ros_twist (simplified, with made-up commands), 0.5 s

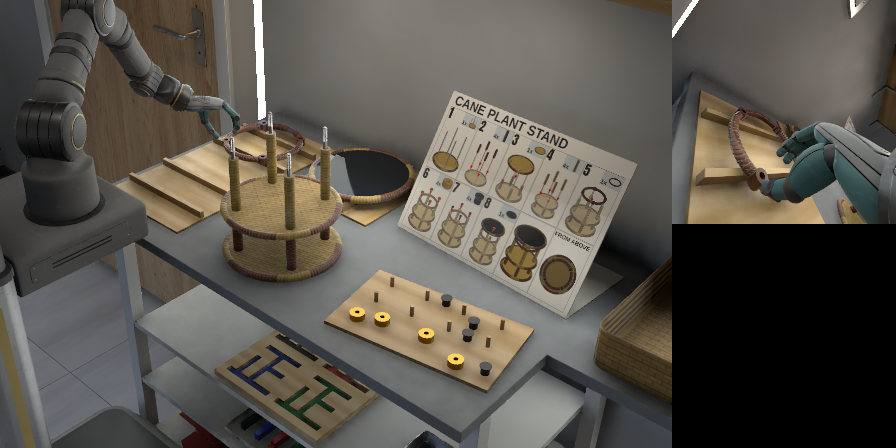R 559 116 63, 25 -25 -93, 66 -66 36, 34, tips 13 16 105, 18 62 106, 4 62 105. Base. Camera -664 -1351 1005, 62 57 -53, 68 -74 1

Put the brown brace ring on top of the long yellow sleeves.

twist: {linear: {x: 0.002, y: 0.003, z: -0.039}, angular: {x: 0.00, y: 0.00, z: 0.00}}
gripper: {position: 0.034}
thumb: {thumb_x: 0.000, thumb_y: 0.000, thumb_z: 0.000}
index: {index_x: 0.000, index_y: 0.000, index_z: 0.000}
middle: {middle_x: 0.000, middle_y: 0.000, middle_z: 0.000}
cmd_vel: {linear: {x: 0.000, y: 0.000}, angular: {z: 0.000}}
